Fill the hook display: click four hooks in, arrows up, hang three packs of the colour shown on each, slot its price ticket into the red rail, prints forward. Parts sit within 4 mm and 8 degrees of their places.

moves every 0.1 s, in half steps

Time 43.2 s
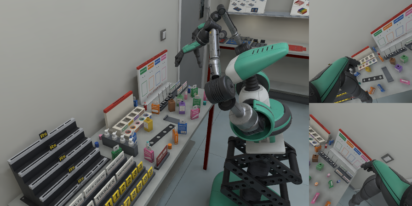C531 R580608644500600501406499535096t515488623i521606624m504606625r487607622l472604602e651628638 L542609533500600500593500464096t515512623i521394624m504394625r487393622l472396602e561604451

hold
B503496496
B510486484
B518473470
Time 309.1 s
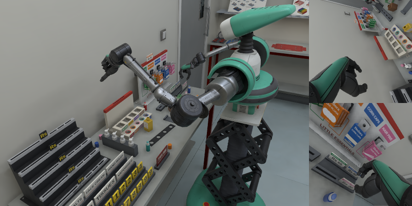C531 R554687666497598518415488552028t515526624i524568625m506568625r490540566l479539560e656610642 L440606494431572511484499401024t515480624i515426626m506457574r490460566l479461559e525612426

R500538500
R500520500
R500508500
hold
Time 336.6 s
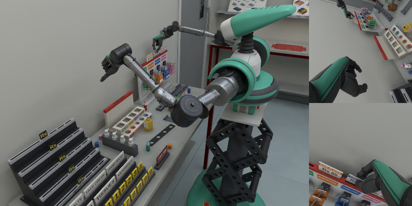C531 R500629665479598494418486555000t517537624i524551625m506552625r490543555l478541551e612605640 L440606494431572511484499401024t515480624i515426626m506457574r490460566l479461559e525612426

R500478500502500501500
R502472497506500502500
R513478490516504502500
R519488482526506502500
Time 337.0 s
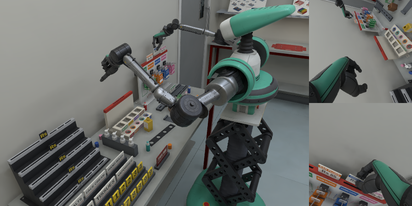C531 R501624665478598499418483555000t516537624i524551625m506552625r490543555l478541551e613603641 L440606494431572511484499401024t515480624i515426626m506457574r490460566l479461559e525612427

R519496482528504503500
R515498486520502503500
R509500494512502501500
R504500498
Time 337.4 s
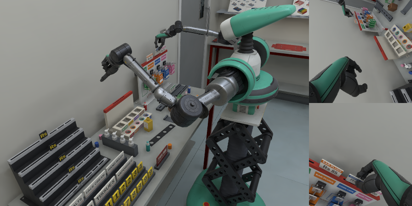C531 R504624662476596514420472554000t516537624i524551625m506552625r490543555l478541551e619603642 L440606494431572511484499401024t515480624i515426626m506457574r490460566l479461559e525612427

hold
hold
hold
Rt500512495
hold
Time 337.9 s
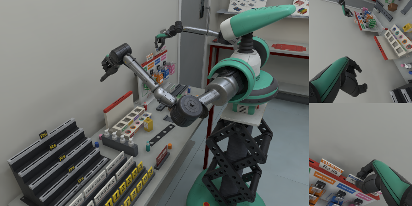C531 R504624662476596514420472554000t516537624i524551625m506552625r490543555l478541551e619603642 L440606494431572511484499401024t515480624i515426626m506457574r490460566l479461559e525612426

hold
hold
R497502500
R496502502500498500500
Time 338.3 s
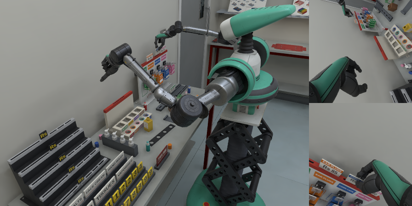C531 R504624662476596514420472553000t516537624i524551625m506552625r490543555l478541551e618603642 L440606494431572511484499401024t515480624i515426626m506457574r490460566l479461559e525612426

R495504504
R495504506499496502500
R494506505
R495506504
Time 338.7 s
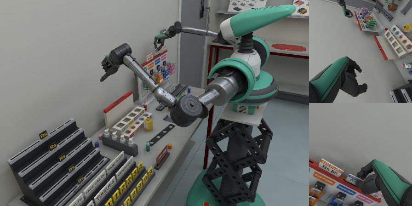C531 R502625663475596513419472552000t516537624i524551625m506552625r490543555l478541551e618604642 L440606494431572511484499401024t515480624i515426626m506457574r490460566l479461559e525612426

R495506504498498499500e494494498
R498506503
R497502500500498500500
R498508499
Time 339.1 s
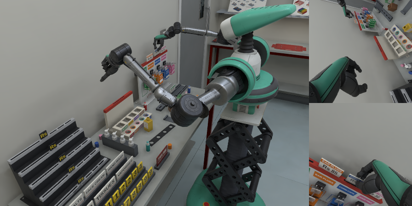C531 R501626664476596512418473551000t516537624i524551625m506552625r490543555l478541551e617603642 L440606494431572511484499401024t515480624i515426626m506457574r490460566l479461559e526612426

R499508502
R502510501
R503506500
R502502497498500499500
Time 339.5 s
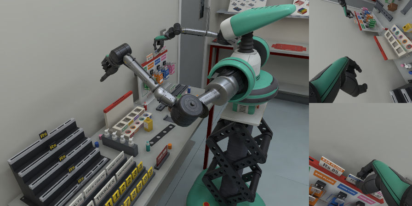C531 R502628664476596513418473551000t516537624i524551625m506552625r490543555l478541551e617604642 L440606494431572511484499401024t515480624i515426626m506457574r490460566l479461559e526612426

R501500498496500495500
R496500502494500491500
R491502506491500486500
R488502506491500483500
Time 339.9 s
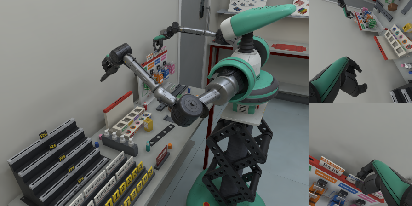C531 R501629664484598508417482552000t516537624i524551625m506552624r490543555l478541551e614603641 L440606494431572511484499401024t515480624i515426626m506457574r490460566l479461559e526612426

R488500503491500483500
R490500500492500487500
R492502497494500491500
R496504499492500497500
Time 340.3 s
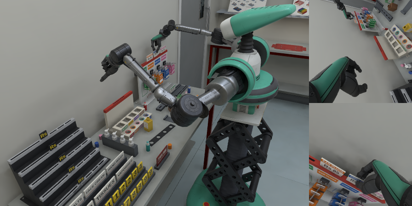C531 R499629664492600503415492553000t516537624i524551625m506552624r490543555l478541551e606601637 L440606494431572511484499401024t515480624i515426626m506457574r490460566l479461559e526612426

R499506504488500503500
R502510507487500508500
R505510506487500508500
R505508506490500507500
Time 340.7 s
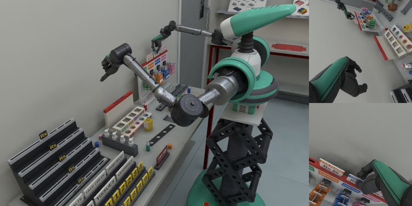C531 R499631665489599493416494553000t516537624i524551625m506552624r490543555l478541551e607603638 L440606494431572511484499401024t515480624i515426626m506457574r490460566l479461559e526612426

R504506505491500506500
hold
hold
Rt500511496
Rt500505498i499497499m500498499
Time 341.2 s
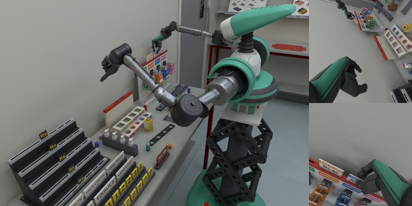C531 R500632665487599490416494553000t516537624i524551625m506552624r490543555l478541551e608604638 L440606494431572511484499401024t515480624i515426626m506457574r490460566l479461559e526612426

Rt500499500i500501500m500501500
hold
Rt500499500i500502500m500502500
Rt500498500i500502500m500502500
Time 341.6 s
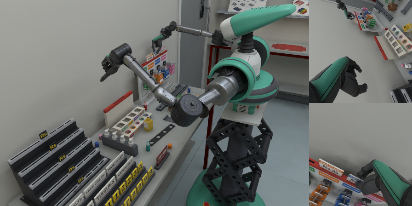C531 R500632665487599490416494553003t516535624i524553626m506554625r490543555l478541551e608604638 L440606494431572511484499401024t515480624i515426626m506457574r490460566l479461559e526612426

Rt500497500i500504500m500504500
Rt500491500i500513500m500510500r500499502l501498502
Rt500490500i500514500m500513500r500498506l500498505
Rt500494500m500510501r500498504l501498505
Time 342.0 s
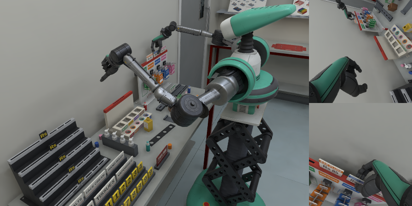C531 R500632665487599490416494553021t516528624i524564625m506563624r490542558l479540553e608604638 L440606494431572511484499401024t515480624i515426626m506457574r490460566l479461559e526612426

Rr500499507l500499503
Ri499501500r500499505l500500502
Rr500499505l500500502
R502494501t499500500r500500502
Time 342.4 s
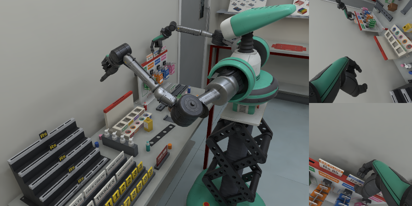C531 R500632665487599490416494553028t516525624i524568625m506568625r490540564l478539557e608604638 L440606494431572511484499401024t515480624i515426626m506457574r490460566l479461559e526612426

R502488501r500500501l501500502
R505476496
R512466491
R530462480l500500501
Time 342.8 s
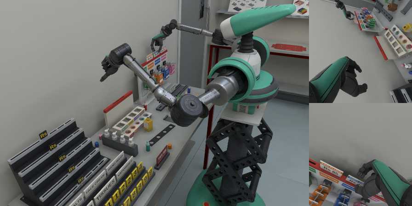C531 R501627665487599490416494553028t515525624i523568625m506568625r490540566l479539559e608602639 L440606494431572511484499401024t515480624i515426626m506457574r490460566l479461559e526612426

R553466467
R574474456
R587486448
R587508448500500503500
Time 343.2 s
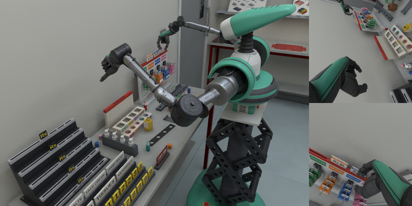C531 R512622658486599491416493554028t515525624i523568625m506568625r490540566l479539560e623602643 L440606494431572511484499401024t515480624i515426626m506457574r490460566l479461559e526612426

R577534455501500506500
R564564466502498507500
R554588476503498510500
R548602483503498512500
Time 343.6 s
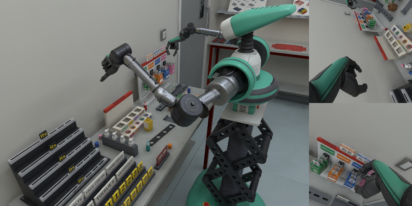C531 R528634649480598493416487553028t515525624i523568625m506568625r490540566l479539560e642607644 L440606494431572511484499401024t515480624i515426626m506457574r490460566l479461559e526612426

R545606487503498512500
R546606485505500514500
R545606484505500514500
R542606484505500514500
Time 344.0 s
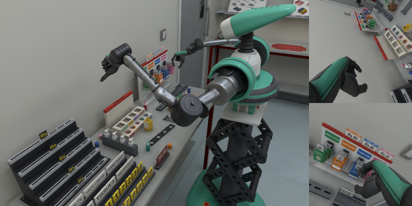C531 R537656647471596497418477552028t515525624i523568625m506568625r490540566l479539560e656612642 L440606494431572511484499401024t515480624i515426626m506457574r490460566l479461559e526612426

R537604488505498514500
R525596494504498511500
R510586503504500508500
R490574513502500507500
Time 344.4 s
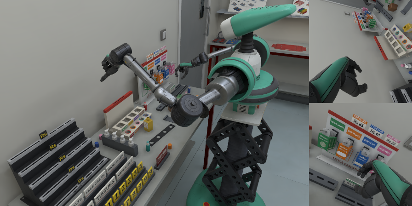C531 R542676646463593499419469550028t515525624i523568625m506568625r490540566l479539560e661615640 L440606494431572511484499401024t515480624i515426626m506457574r490460566l479461559e526612426

R471564521
R463554525
R465546523
R474534518
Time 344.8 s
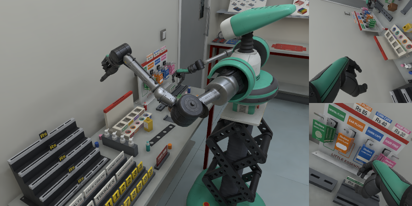C531 R535688650462592499419468550028t515525624i523568625m506568625r490540566l479539560e653621642 L440606494431572511484499401024t515480624i515426626m506457574r490460566l479461559e526612426

R483520512
R491510506e493514500
Re498512499
hold
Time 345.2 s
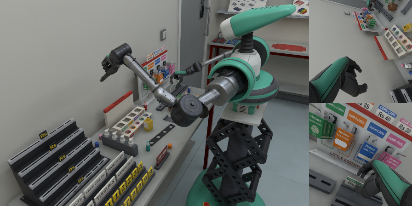C531 R533691651462592499420468550028t515525624i523568625m506568625r490540566l479539560e650624642 L440606494431572511484499401024t515480624i515426626m506457574r490460566l479461559e525612426

hold
R500498500
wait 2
R500500500i500499500m501499500
R499504502t500504500i500495500m501495500
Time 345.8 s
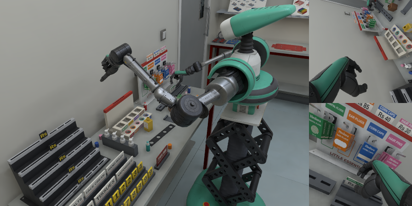C531 R533691652462592499420467550027t515525624i523567625m506567625r490540566l479539560e650624642 L440606494431572511484499401024t515480624i515426626m506457574r490460566l479461559e525612426

R495508504501498498500
R491516506i500495500m500494500
R490520507503498500500t500503501i500495500m500494500e491522496
R491524506t500503501i500495500m500494500e495530494
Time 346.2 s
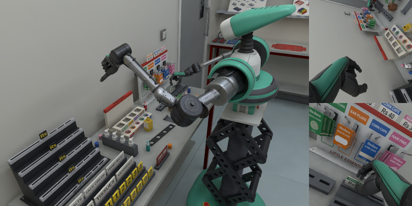C531 R531695653463593500419467548016t515530625i523561626m507560626r490540566l479539560e648626641 L440606494431572511484499401024t515480624i515426626m506457574r490460566l479461559e525612426

R495524504t500504500i500494500m500494500e496530492
R498518503t500506500i500494500m500494500e496522495
R499510502t500506500i500494500m500494500e498514496
Rt500506500i500494500m500495500e500508497
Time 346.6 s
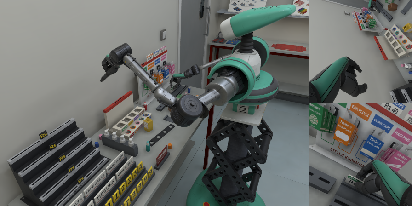C531 R530698653463593500419467548003t515536625i524554626m507553626r490540566l479539560e647631640 L440606494431572511484499401024t515480624i515426626m506457574r490460566l479461559e525612426

R500502500t500506500
Rt500505498i499497498m499497498
Rt501510496i499496497m499495496r500500497l500501498
Rt501514495i498494497m499493496l501500497
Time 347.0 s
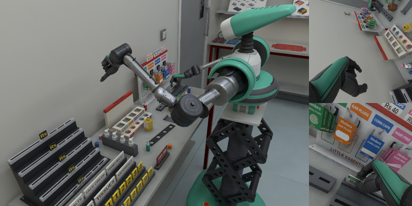C531 R530698653463593500419467548000t515537624i524552625m506552625r490540564l478539558e648631640 L440606494431572511484499401024t515480624i515426626m506457574r490460566l479461559e526612426

Rr500500497l501501497
Rr500500497l501501498
Rr500500497l501500498
Rr500500497l500500498
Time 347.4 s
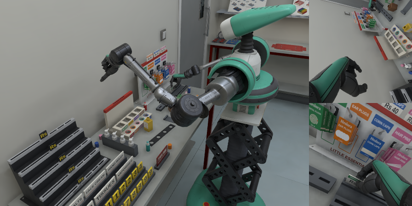C531 R530698653463593500419467548000t515538625i523552626m506552626r490540561l479540555e648631640 L440606494431572511484499401024t515480624i515426626m506457574r490460566l479461559e526612426

R500496500
R500492500r500500497l500500498
R501482498
R505474496r500501498l500501498
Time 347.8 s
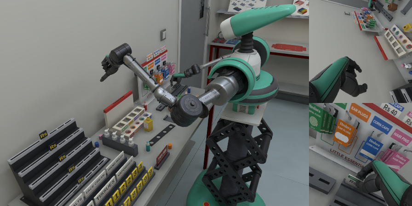C531 R530696653462593500419467548000t515538625i523552626m506552626r491540558l479540553e648631640 L440606494431572511484499401024t515480624i515426626m506457574r490460566l479461559e526612426

R518462489
R531454479
R538442466r499501499l500501499
R533434453501498498500
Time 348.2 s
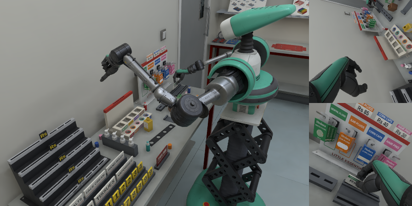C531 R536687649462593500419467548000t515538625i523552626m506552626r490541557l478541552e655625640 L440606494431572511484499401024t515480624i515426626m506457574r490460566l479461559e525612426

R511430443502500497500
R483428437502500497500r500501499
R460428434502500497500
R446428432504502495500
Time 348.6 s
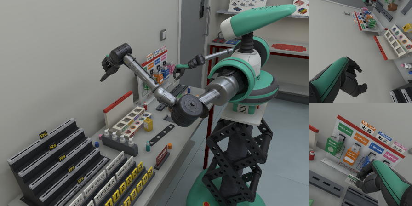C531 R534673637464593502419467548000t515538625i523552626m506552626r490542556l478542551e655622641 L440606494431572511484499401024t515480624i515426626m506457574r490460566l479461559e526612426

R442428431506502495500
R441426432505502496500
R442426434505500496500e408508505
R444426432505502496500
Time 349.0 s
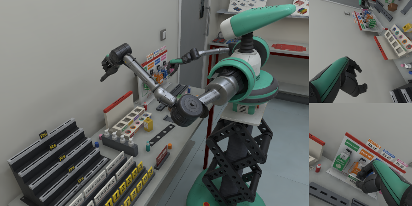C531 R521656621467594507418468548000t515538625i523552626m506552626r490542556l478542551e638626642 L440606494431572510484499401024t515480624i515426626m506457574r490460566l479461559e525612426

R444426432505502496500
R442428434505502496500
R441428442505500496500
R438428453505502496500
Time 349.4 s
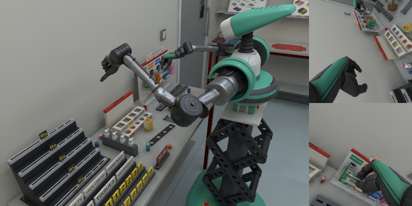C531 R509641608469595510418468548000t515538625i523552626m506552626r490542556l478542551e616624640 L440606494431572510484499401024t515480624i515426626m506457574r490460566l479461559e526612426

R434428478
R430430502
R427432527
R427436540
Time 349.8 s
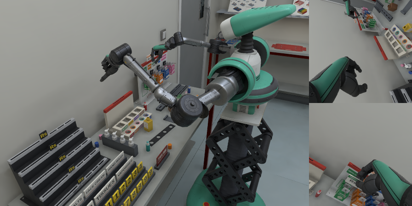C531 R495626609471595511418469548000t515538625i523552626m506552626r490542556l478542551e600618634 L440606494431572510484499401024t515480624i515426626m506457574r490460566l479461559e526612426

R428452546
R433470545
R444492538
R457508530
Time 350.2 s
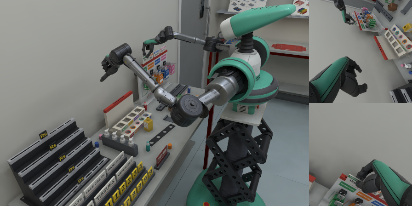C531 R482621617471595511418469548000t515538625i523552626m506552626r490542556l478542551e592613629 L440606494431572510484499401024t515480624i515426626m506457574r490460566l479461559e526612426

R471514521
R482512514
hold
hold
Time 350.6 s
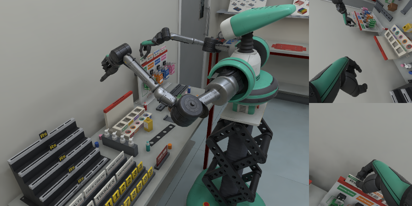C531 R478623619470595511418469548000t515538625i523552626m506552626r490542556l478542551e590613628 L440606494431572511484499401024t515480624i515426626m506457574r490460566l479461559e526612426

R502500501
hold
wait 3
R500500500502500501500
R497500500504498501500
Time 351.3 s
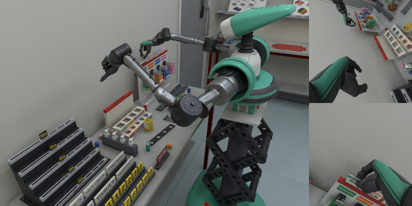C531 R478624619470595512418468548000t515538625i523552626m506552626r490542556l478542551e590613628 L440606494431572511484499401024t515480624i515426626m506457574r490460566l479461559e526612426

R496502502506496502500
R494502501508496503500
R496506502508498503500
R496504502
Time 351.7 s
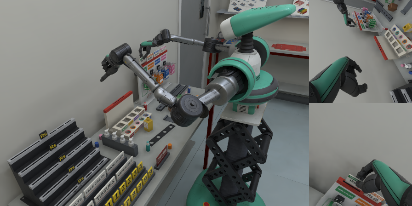C531 R477624620468593516418464545000t515538625i523552626m506552626r490542556l478542551e591614628 L440606494431572511484499401024t515480624i515426626m506457574r490460566l479461559e526612426

R499506502
R500508500
R501510498
R503506500
